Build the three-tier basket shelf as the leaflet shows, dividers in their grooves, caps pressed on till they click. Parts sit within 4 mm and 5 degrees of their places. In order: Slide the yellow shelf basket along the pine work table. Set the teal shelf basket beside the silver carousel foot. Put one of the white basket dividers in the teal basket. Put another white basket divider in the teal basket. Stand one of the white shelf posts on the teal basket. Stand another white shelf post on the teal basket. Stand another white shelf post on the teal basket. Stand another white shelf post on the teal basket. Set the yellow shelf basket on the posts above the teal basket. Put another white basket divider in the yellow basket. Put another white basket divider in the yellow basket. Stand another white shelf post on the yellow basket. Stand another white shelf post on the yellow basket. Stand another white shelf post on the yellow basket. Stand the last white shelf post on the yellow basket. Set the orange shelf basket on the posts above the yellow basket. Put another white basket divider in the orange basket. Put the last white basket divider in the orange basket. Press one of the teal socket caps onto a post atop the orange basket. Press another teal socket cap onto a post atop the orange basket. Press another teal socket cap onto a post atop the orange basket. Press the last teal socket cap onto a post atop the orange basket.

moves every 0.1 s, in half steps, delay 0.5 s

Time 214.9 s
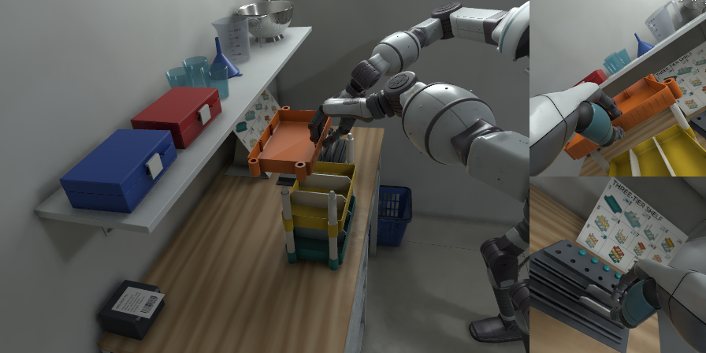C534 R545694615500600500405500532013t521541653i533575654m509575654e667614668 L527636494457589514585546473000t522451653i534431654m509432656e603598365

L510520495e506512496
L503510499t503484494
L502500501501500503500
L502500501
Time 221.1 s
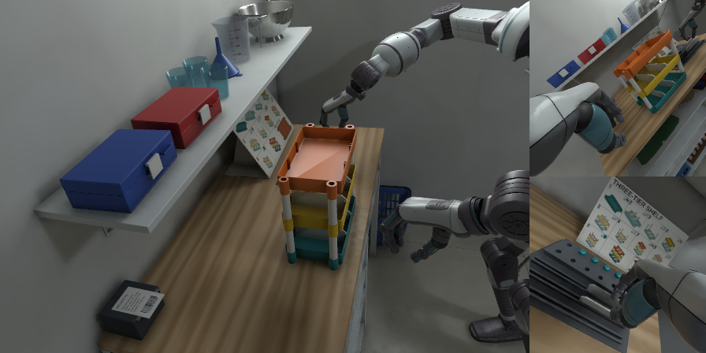C534 R545696615500600500405500532013t521541653i533575654m509575654e666615668 L554651401477597511575525439020t522462653i534422654m509422654e685601325

Rt500504500i500495500m500496500
Rt500504500i500495500m500496500
Rt500499500i500499500m500499500
Rt500506498i499497499m500498499
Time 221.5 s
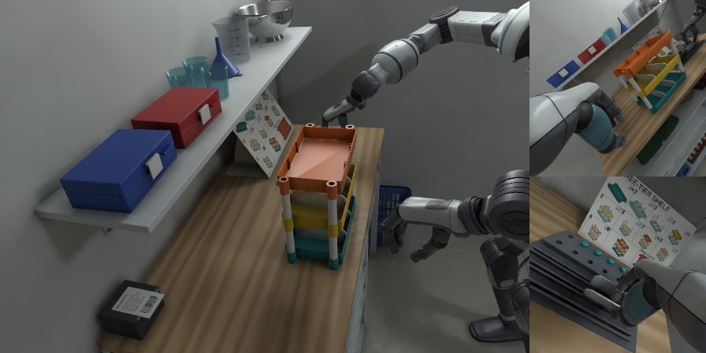C534 R545704615500600500405500532006t522545653i533572655m509572654e665618667 L553651401477597511575525439020t522462653i534422654m509422654e685601325

R500500500t501514495i499494497m500495497
R500492500t502519493i498492496m499493496
R500482500
R500474500i498491497m499492497
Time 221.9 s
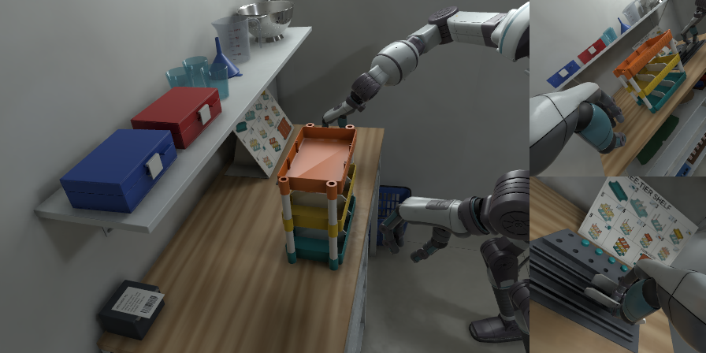C534 R545705615500600500405500532002t521546654i534568655m509569655e665618667 L554651401477597511575525439020t522462653i534422654m509422654e685601325

R502472501
R500474500
R500480500m499492496
R500490500
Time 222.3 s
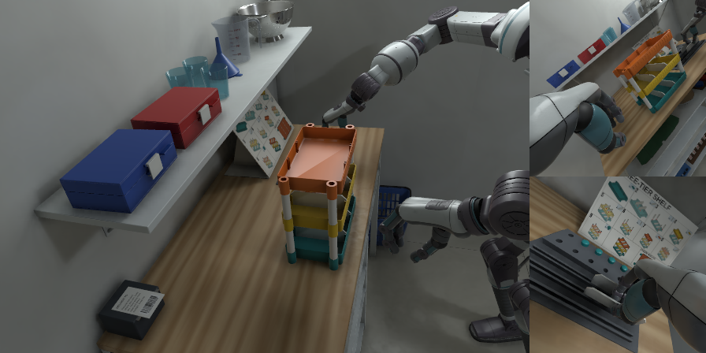C534 R545704615500600500405500533000t521549652i533568654m509568654e665617667 L553651401477597511575525439020t522462653i534422654m509422654e685601325

hold
hold
hold
R499488497
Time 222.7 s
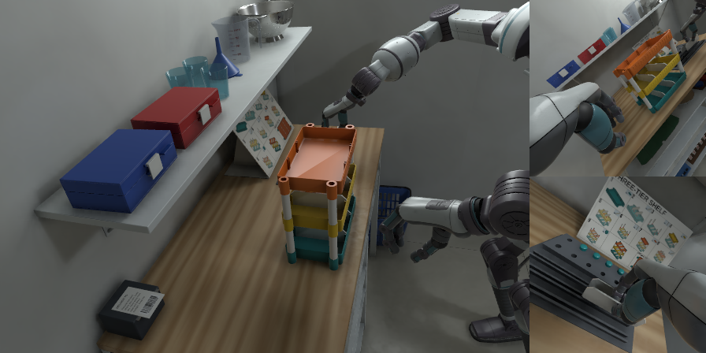C534 R545699615500600500405500532000t521549652i533568655m509568654e666616668 L554651401477597511575525439020t522462653i534422654m509422654e685601325

R499474496500498500500
R496460482497492501500
R495452466497486501500
R488436447497476501500
R487424432496470499500
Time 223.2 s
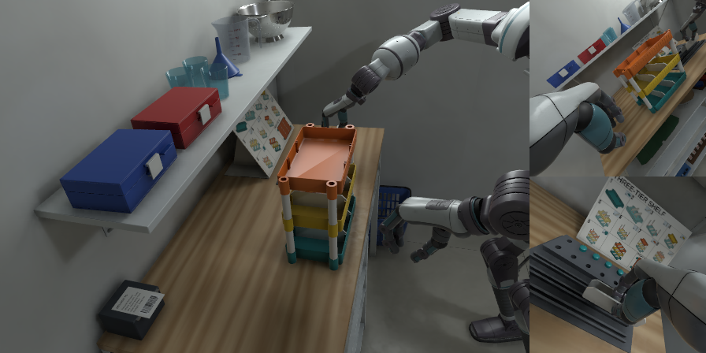C534 R545698615500600500405500532000t521549652i533568655m508568654e666615668 L553651401477597511575525439020t522462653i534422654m509422654e685601325

R484414425496466499500
R484412423496464501500
R484410423496464501500
R485410421494464500500e458506488
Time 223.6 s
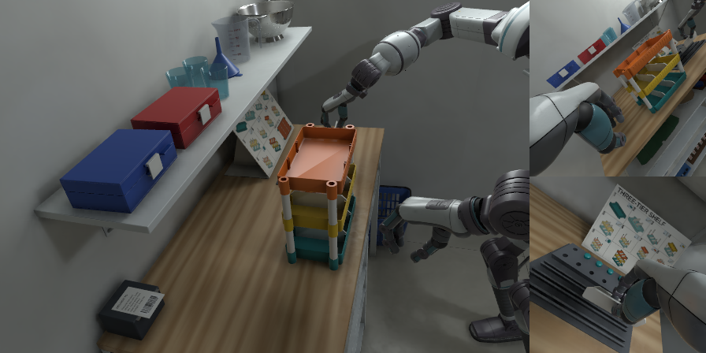C534 R544688609499600499403500524000t521549652i533568655m508568654e666614668 L554651401477597511575525439020t522462653i534422654m509422654e685601325

R485410421494464500500
R485412421496466501500
R483412420496466501500
R483412420496464501500
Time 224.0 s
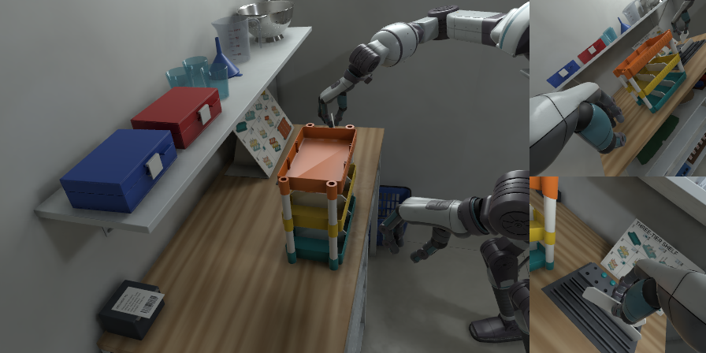C534 R541671594500600497400500499000t521549652i533568655m508568654e660615666 L553651401477597511575525439020t522462653i534422654m509422654e685601325

R482414418496464501500
R482418416496464499500e416508461
R482420411496464501500
R479424408497464501500
